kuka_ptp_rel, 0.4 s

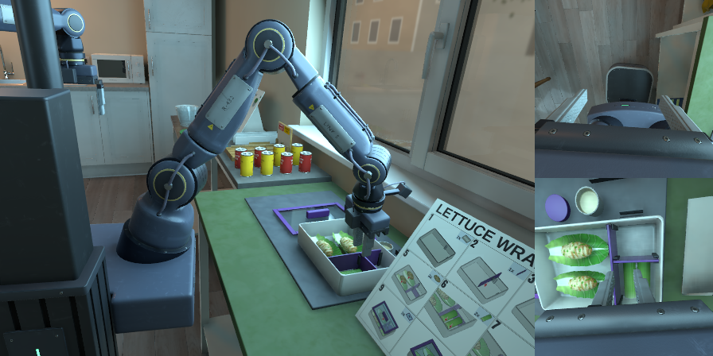R joints 105 15 -3 100 26 45 -44, -17 -627 97, 17 -13 -98, -98 -15 -14, 28. L joints -37 13 -2 91 -16 88 37, 367 83 344, 0 0 -100, 0 -100 0, 110. Torso joints 481. Base. Camera -677 -254 530, 92 -18 -35, -18 -98 5

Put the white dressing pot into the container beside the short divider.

R: PTP_REL {A1 -13.09, A2 9.03, A3 -0.39, A4 -20.64, A5 -17.97, A6 10.56, A7 26.25}
R: GRIP(56.4)
L: PTP_REL {A1 0.03, A2 -0.05, A3 -0.02, A4 0.13, A5 0.00, A6 -0.10, A7 -0.02}
